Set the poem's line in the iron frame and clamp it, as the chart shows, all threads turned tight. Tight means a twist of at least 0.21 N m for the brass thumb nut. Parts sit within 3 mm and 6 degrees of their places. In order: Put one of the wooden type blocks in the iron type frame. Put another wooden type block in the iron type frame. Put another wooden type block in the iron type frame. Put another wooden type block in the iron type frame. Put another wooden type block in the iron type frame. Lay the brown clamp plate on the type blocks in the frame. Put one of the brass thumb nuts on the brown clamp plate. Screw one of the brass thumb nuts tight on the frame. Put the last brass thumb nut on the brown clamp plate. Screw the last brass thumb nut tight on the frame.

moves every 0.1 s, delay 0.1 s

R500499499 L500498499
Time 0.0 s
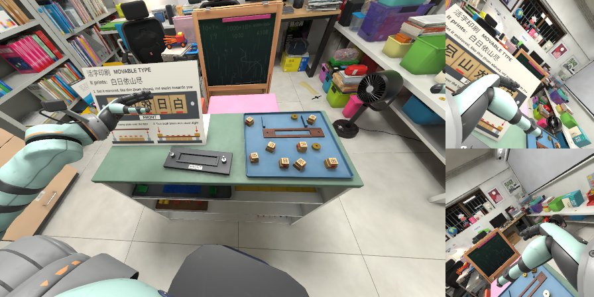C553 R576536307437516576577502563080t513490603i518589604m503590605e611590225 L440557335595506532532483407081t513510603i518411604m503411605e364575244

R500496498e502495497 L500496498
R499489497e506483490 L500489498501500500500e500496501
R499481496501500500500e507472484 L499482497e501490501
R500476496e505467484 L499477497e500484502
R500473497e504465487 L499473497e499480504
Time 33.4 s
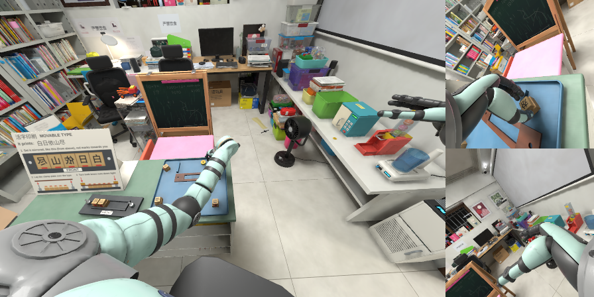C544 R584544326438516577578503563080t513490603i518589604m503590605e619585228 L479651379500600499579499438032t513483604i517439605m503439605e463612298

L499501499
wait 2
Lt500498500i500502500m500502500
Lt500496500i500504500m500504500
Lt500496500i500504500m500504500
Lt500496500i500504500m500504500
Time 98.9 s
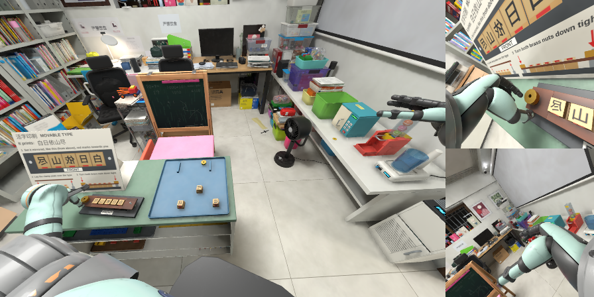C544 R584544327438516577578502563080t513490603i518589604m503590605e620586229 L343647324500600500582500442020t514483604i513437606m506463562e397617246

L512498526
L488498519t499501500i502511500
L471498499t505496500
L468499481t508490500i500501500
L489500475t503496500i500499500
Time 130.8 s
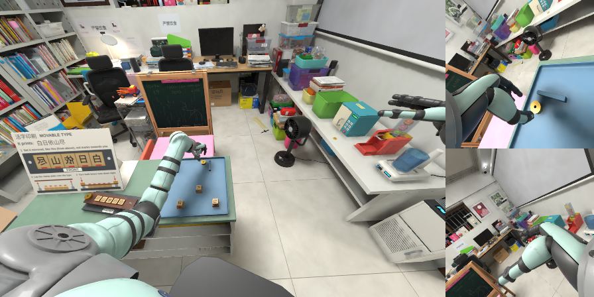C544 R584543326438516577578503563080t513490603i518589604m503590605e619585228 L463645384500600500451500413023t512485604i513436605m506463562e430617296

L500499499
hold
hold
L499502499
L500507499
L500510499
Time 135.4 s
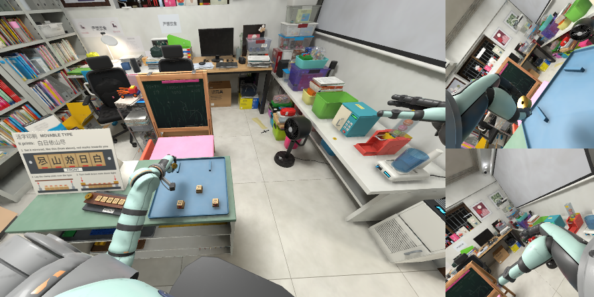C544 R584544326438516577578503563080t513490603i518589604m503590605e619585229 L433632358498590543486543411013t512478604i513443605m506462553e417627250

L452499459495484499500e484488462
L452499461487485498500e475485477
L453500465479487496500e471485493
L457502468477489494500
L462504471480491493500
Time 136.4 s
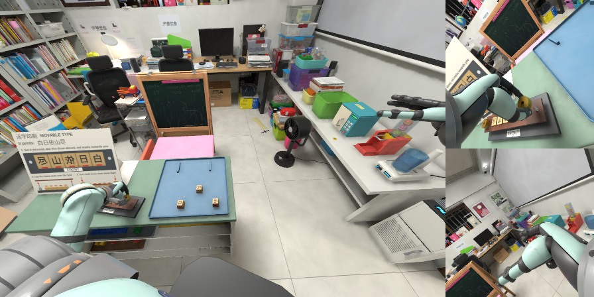C544 R584544327438516577578503563080t513490603i518589604m503590605e619585229 L393640325500600501526501403013t512478604i513443605m506462553e400616231

L500505500
hold
L500500499
hold
hold
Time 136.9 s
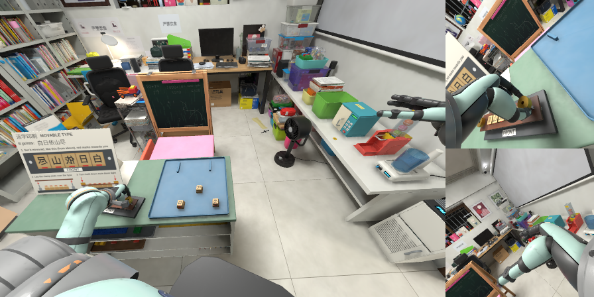C544 R584544327438516577578503563080t513490603i518589604m503590605e619585229 L394643325500600501526501403013t512478604i513443605m506462553e400616230

hold
L500499499500500499500
L501499497
hold
L500499498
L500500499
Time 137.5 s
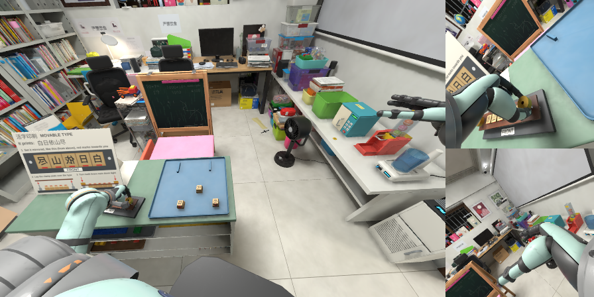C544 R584544327438516577578503563080t513490603i518589604m503590605e619585229 L394643324500600501526500403013t512478604i513443605m506462553e401616230

L500501499
L500502499
L500502499
L500503499
L499503499
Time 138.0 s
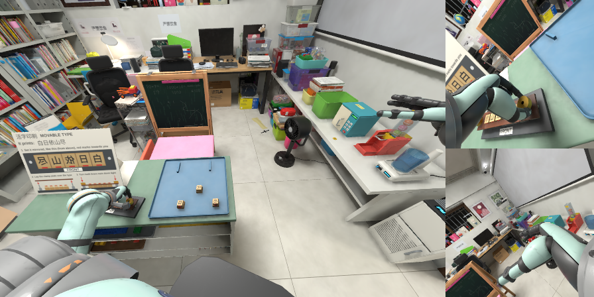C544 R584544327438516577578503563080t513490603i518589604m503590605e619585229 L394645324500600500526500403013t512478604i513443605m506462553e401616229

L499502499
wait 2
Lt501493498i501507498
Lt500498500i500503500
Lt500501500i500499500
Lt500501500i500499500
Lt500502500i500498500
Lt500503500i500498500
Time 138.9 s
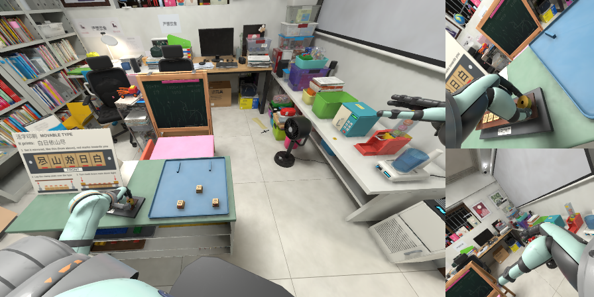C544 R584544327438516577578503563080t513490603i518589604m503590605e619585229 L394646324500600500526500403016t512479604i512440605m506462553e402616229

Lt500504500i500497500
Lt500504500m500501502
Lm500501505
Lt501502500m500502506
Lm500501506
Lm499500504
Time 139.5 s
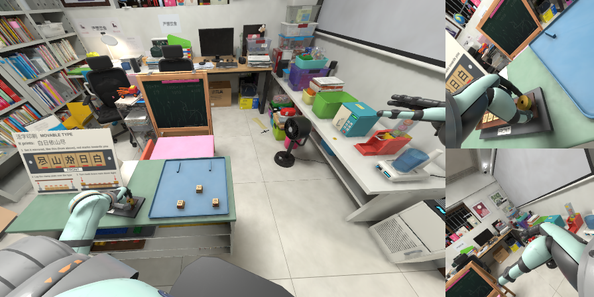C544 R584544327438516577578503563080t513490603i518589604m503590605e619585229 L394646324500600500526500403021t512484604i512437605m506464558e402616229

Lm499499503
hold
Lm500500501
L499499498
L492498492
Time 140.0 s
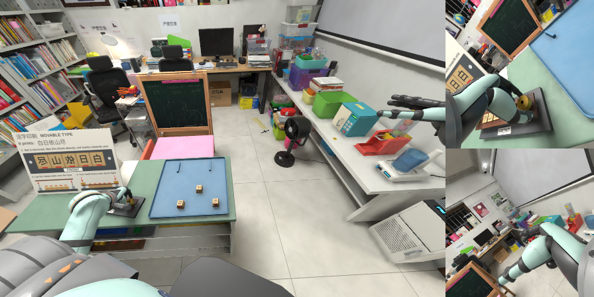C544 R584544327438516577578503563080t513490603i518589604m503590605e619585229 L394646324500600500526500403022t513484604i513437605m505463562e402616229

L489498486
L510498489
L531499498
L525499513i502506500
L503498522499500500500i503512500
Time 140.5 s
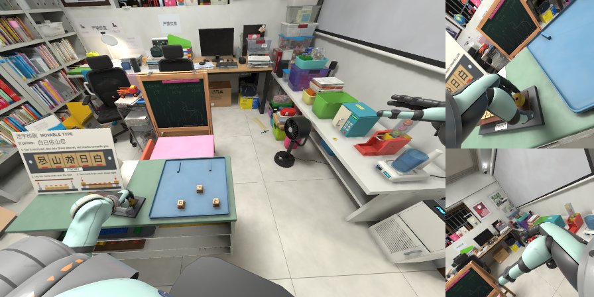C544 R584543327438516577578502563080t513490603i518589604m503590605e620585229 L399646321501600501526500403024t513484604i511431605m505463562e405616226

L477498517i501504500e487499519
L462499503i500501500
L475499486
L498499476t496493500
L524499482t499497500i500499500
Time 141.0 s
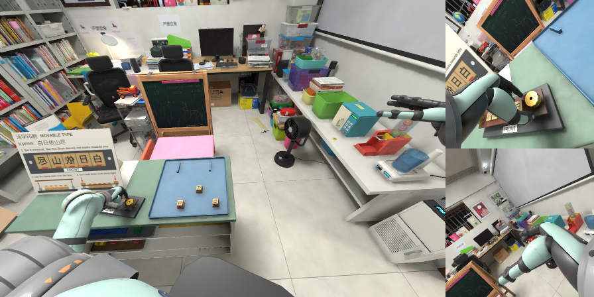C544 R584544326438516577578503563080t513490603i518589604m503590605e619585229 L389646323501600500526500403023t513486604i513438605m505463562e400615230

L538498496t500499500
L527498513
L503499522i502512500
L476499516i500504500
L462499503i500501500
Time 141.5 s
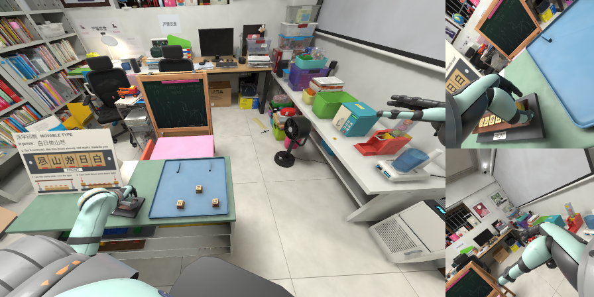C544 R584544327438516577578503563080t513490603i518589604m503590605e618585229 L394646327500600500526499404022t514485604i513438605m505463562e401618232

L475498486e493492487
L498499476t496493500
L524499482t499498500
L538498496
L526499513
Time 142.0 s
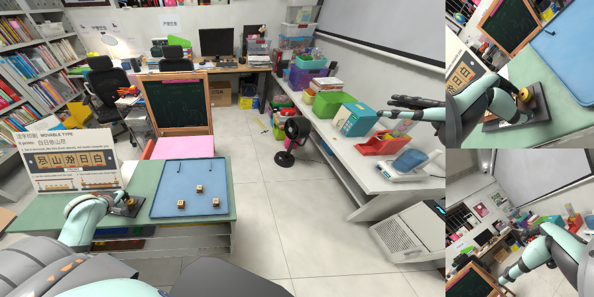C544 R584543327438516577578502563080t513490603i518589604m503590605e620585229 L398646321500600500526500404027t513484605i511427605m505463562e406617226

L503499522i502512500
L476498516i501504500
L461498503i500501500
L474499486i500499500
L498499476t496494500
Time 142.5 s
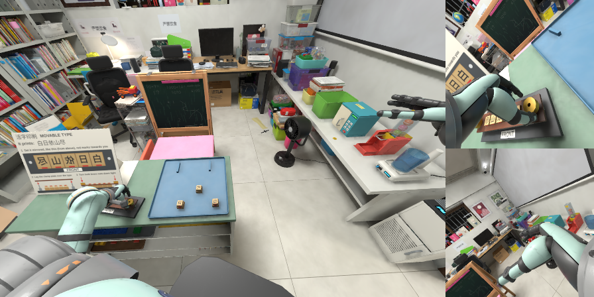C544 R584544326438516577578503563080t513490603i518589604m503590605e619585229 L389646324500600500526499404024t514487605i513437606m505463562e400616230

L525499482e520505483
L538499496t500499500e525513498
L526499513
L503498522i502512500
L477498516i500504500
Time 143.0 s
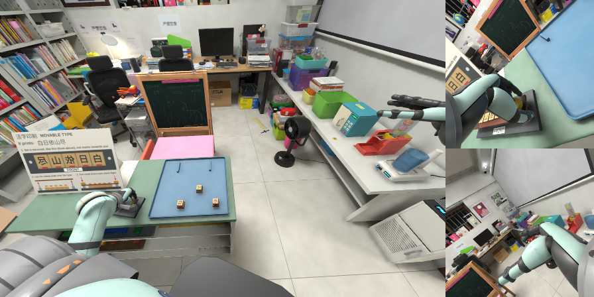C544 R584544326438516577578503563080t513490603i518589604m503590605e618585229 L398646325500600500526500404022t513484605i513436606m505463562e405619231

L461499503i500501500
L474499486
L498499476t496494499
L524499482
L538498496t500499500
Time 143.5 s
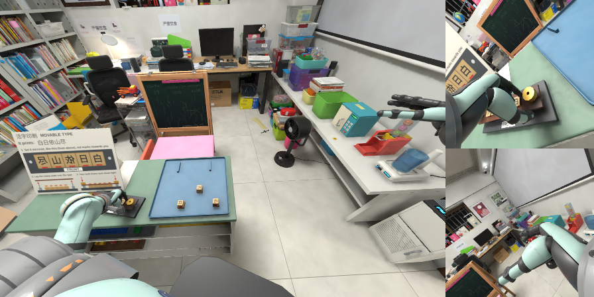C544 R584543327438516577578502563080t513490603i518589604m503590605e620585229 L393647320500600500526500404024t513484604i511432606m505463562e405616226

L527498513
L503498523i502512499
L476499517i501504500e486499518
L461499503i500501500e483492503
L475498485i500499500
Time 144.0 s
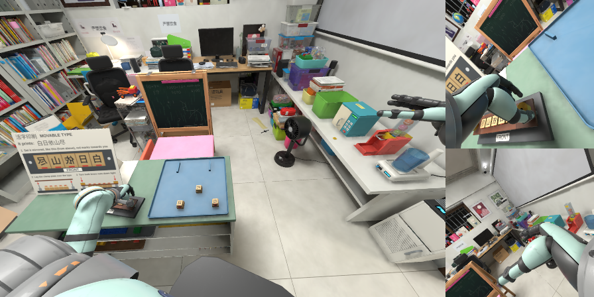C544 R584544326438516577578503563080t513490603i518589604m503590605e619585229 L390646326500600499526499404027t517490605i513438605m505463562e401618232

L498499476t495493499
L523499482t499498500
L538498496
L527499513
L503499522i502512500
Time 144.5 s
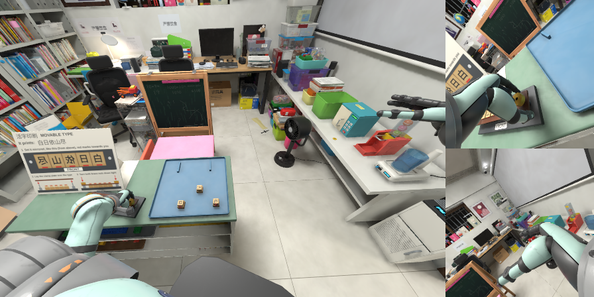C544 R584544327438516577578502563080t513490603i518589604m503590605e620585229 L399647321500600500526500404025t513484605i512431605m505463562e408618226

L476498517i501504500
L461499503i500501500
L475499486
L498499476t496493499
L524499482t499498499e520505483
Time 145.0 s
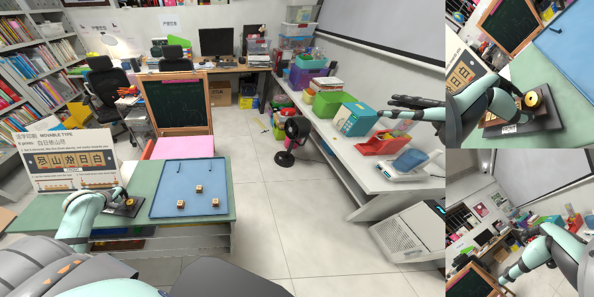C544 R584543326438516577578502563080t513490603i518589604m503590605e620585229 L390647321501600500526500403022t513485605i513437605m505463562e403616227

L538498496e526512498
L527498513
L503498522i503512500
L476499516i501504500
L461499503i500501500
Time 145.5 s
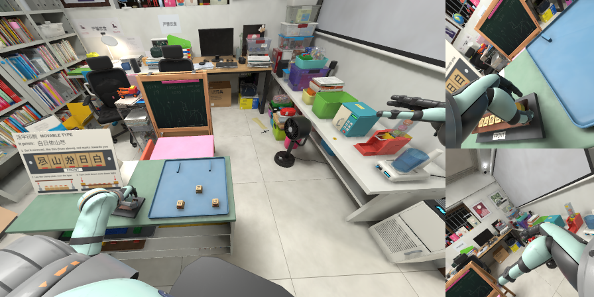C544 R584544327438516577578503563080t513490603i518589604m503590605e618585229 L394647327500600499526499403022t514485604i513438605m505463562e404619233

L475499486i499499500
L498499476t496494500
L524499482t499497500
L538498496t500499500e516507496
L527498513e498504512
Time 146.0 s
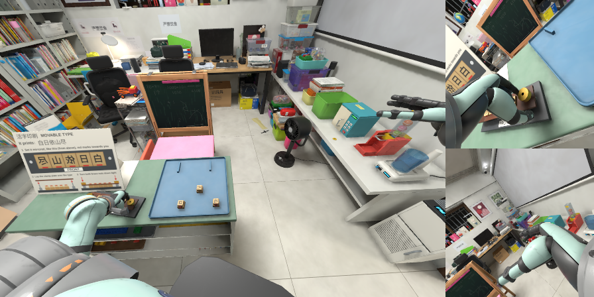C544 R584544327438516577578502563080t513490603i518589604m503590605e620585229 L395647320500600500527500404027t513484604i510427605m505463562e406617226

L503499522i503512500e486501522
L476499516i501504500
L461499503i500501500
L475498486
L498499476t496494500
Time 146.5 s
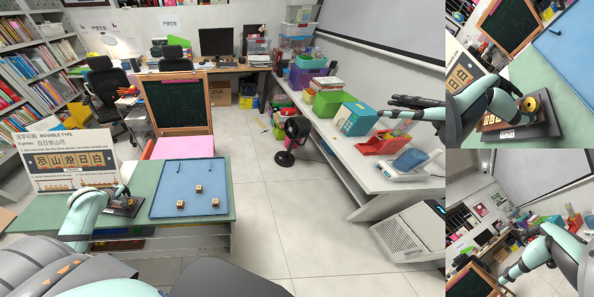C544 R584543326438516577578503563080t513490603i518589604m503590605e619585229 L389647324501600500526499403024t514487604i513437605m505463562e399615230

L524499482
L538498496t500499500
L527498513
L503499522i502512500
L476499516i501504500
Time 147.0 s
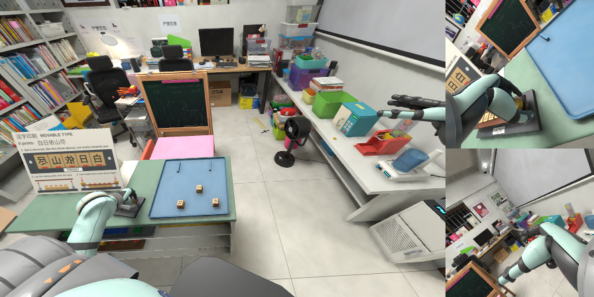C544 R584544326438516577578503563080t513490603i518589604m503590605e619585229 L399647324500600500526500404022t513484604i512436605m505463562e405618228

L462499504i500501500e483491504
L477498492i500499500
L499499487t496493500
L512499491
L515498497t500499500
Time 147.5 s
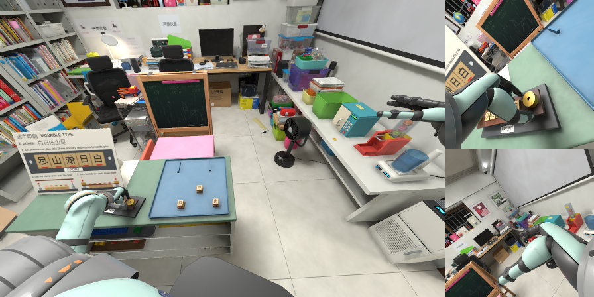C544 R584544327438516577578502563080t513490603i518589604m503590605e619585229 L391647324501600500526500403022t513485605i513437605m505463562e401616230

L509498500
hold
hold
L499499499
hold
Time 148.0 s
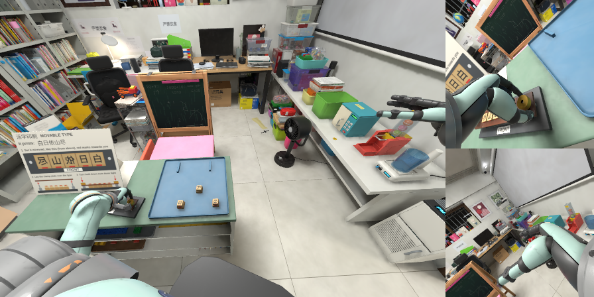C544 R584544327438516577578503563080t513490603i518589604m503590605e619585229 L394647324500600500526500403021t513484605i513437605m505463562e402617229

hold
L492499492
L487499486
L509499490
L531499498
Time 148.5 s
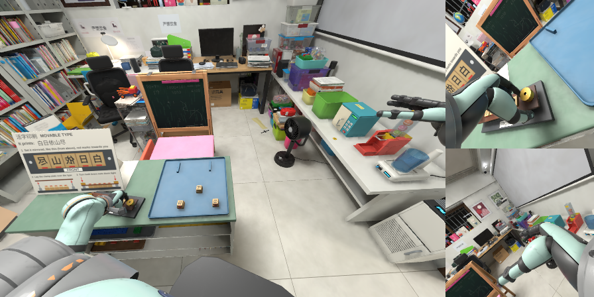C544 R584544327438516577578503563080t513490603i518589604m503590605e619585229 L392647320500600500526500404022t513484605i512435605m505463562e401615226

L526498513i502506500
L504498522i503513500
L477498517i501505500
L462499503i500501500
L475499486t499500500e493492486
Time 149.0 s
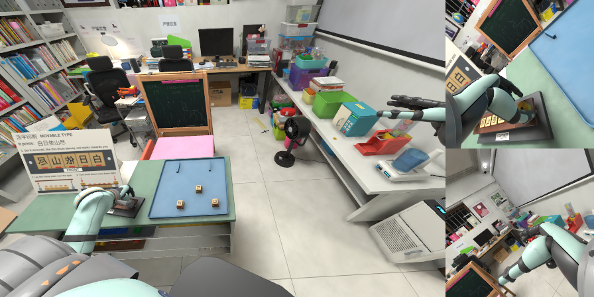C544 R584544327438516577578503563080t513490603i518589604m503590605e618585229 L390647326500600499526499404026t516490605i513438605m505463562e399616232

L498499476t496494499
L524499482t499498500
L538498496
L527498513
L503498522i502513500
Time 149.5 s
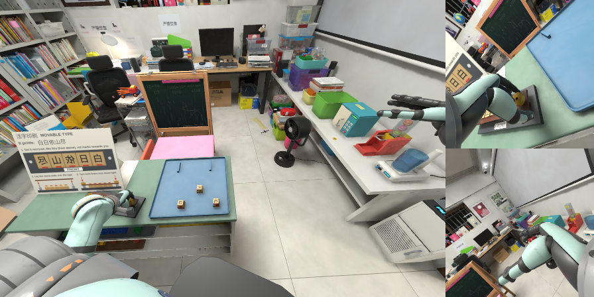C544 R584543326438516577578502563080t513490603i518589604m503590605e620585229 L399647321500600500526500404025t513484605i512431606m505463562e406617226

L477498516i501504500
L462499503i500501500
L475499485i500499500
L497499474t497494499
L514499481e515502481
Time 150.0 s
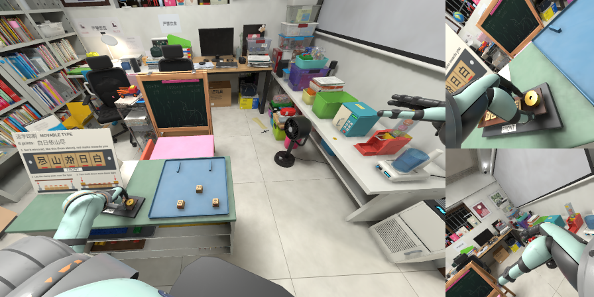C544 R584543326438516577578502563080t513490603i518589604m503590605e619585229 L389647322500600500526500403023t513486605i513437606m505463562e400615229

L522498494t500499500
L525498501
L525499504t500501500i503509500
L512499514i503515500
L497498523i502513499
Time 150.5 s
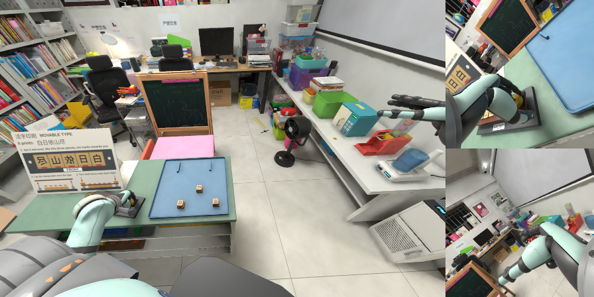C544 R584544326438516577578503563080t513490603i518589604m503590605e619585229 L399647323500600500526500404022t513484604i513436606m505463562e406619228

L485498517i500502500
L478499505i499498500
L477499498
L478498494t496497500
L489498484t495493500
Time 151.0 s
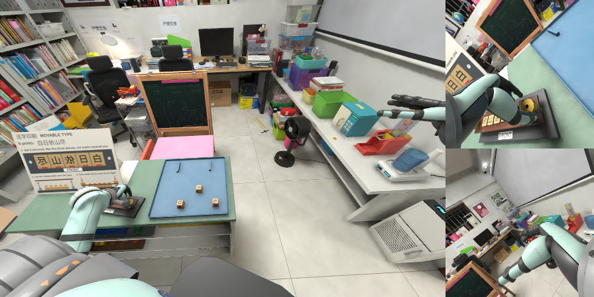C544 R584544326438516577578503563080t513490603i518589604m503590605e619585229 L389647326500600500526500404026t514489605i513437605m505463562e400617232

L503500474
L514499481
L521498494t501500500
L524498501
L525499504i503509500e515510506
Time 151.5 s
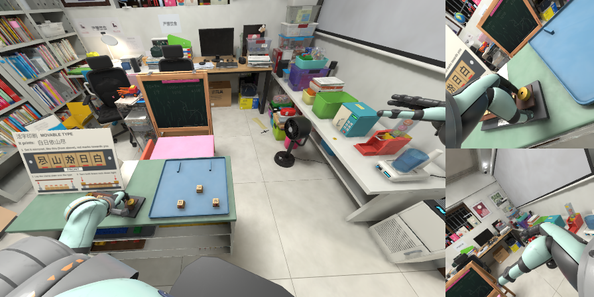C544 R584543326438516577578502563080t513490603i518589604m503590605e620585229 L396647320500600500527500404027t513484605i510425605m505463562e406617225

L513498514i504515500
L498498524i502514500
L486498517i500503500
L478499505i499498500
L476499499t499500500
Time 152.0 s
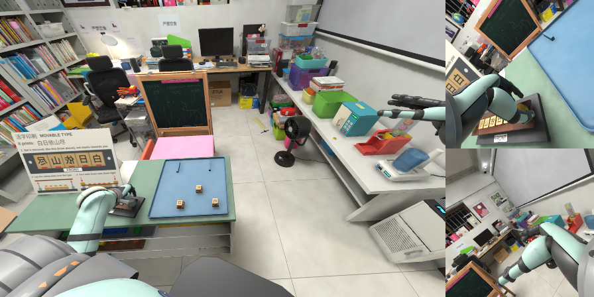C544 R584544326438516577578503563080t513490603i518589604m503590605e619585229 L394647327501600500526500403023t517487605i513439605m505463562e403619233

L478499496
L489499491t493493499
L504499487t495492499
L512496490t499498500
L514493497
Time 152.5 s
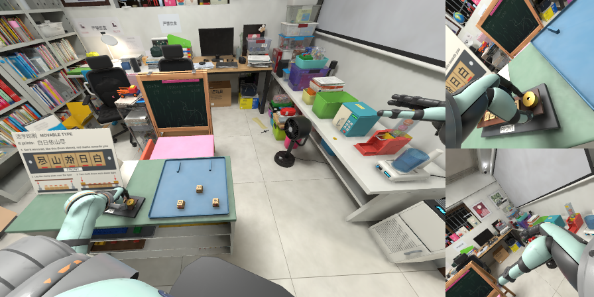C544 R584543326438516577578503563080t513490603i518589604m503590605e619585229 L391647323500600500526500404021t512484604i513437605m505463562e402617229

L509495500t501501500
hold
hold
hold
hold
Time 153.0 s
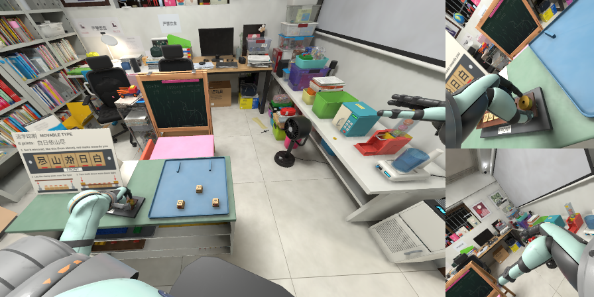C544 R584543326438516577578503563080t513490603i518589604m503590605e619585229 L394646323500600500526500403022t513484604i513437605m505463562e403617229

hold
Lt500497500i500503500
L499498499501500500500t500495500i500505500
Li500505500
L500499499t500496500i500499500
L500499499t500496500i500499500
Lt500496500
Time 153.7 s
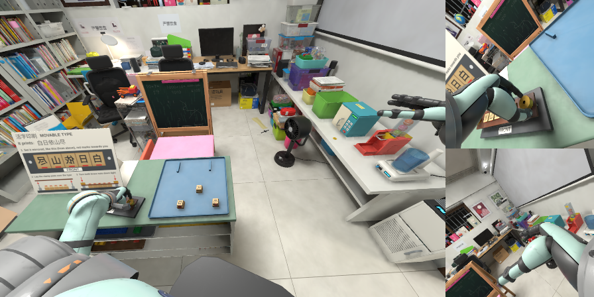C544 R584543326438516577578503563080t513490603i518589604m503590605e619585229 L394646323500600501526500403016t513479604i513438606m505464562e404617229

Lt500496500
Lt500496500
Lt500497499i500506499
Lt501486496i502517496m500500498
Lt503476490i504526491m500500497
Lt503473488i504528489
L500500499t503473488i503528489m500500497
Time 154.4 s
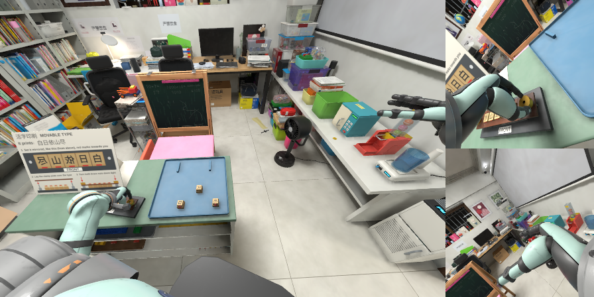C544 R584543326438516577578503563080t513490603i518589604m503590605e619585229 L394645323500600501526501404006t513472603i515443605m505463560e403617229

Lt502480491i501523491
Lt503479490i502524490m500500497
hold
hold
Lm500500498
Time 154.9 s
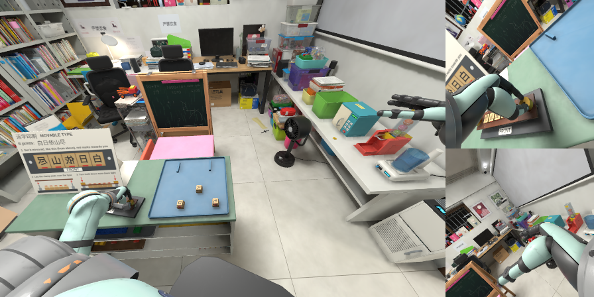C544 R584544326438516577578503563080t513490603i518589604m503590605e619585229 L394645324500600501526501403003t512469603i512445605m505463555e403617229

hold
hold
L498503499499504500500m500499498
L498503499499512500500
L498504498499517500500
L499504499500518500500
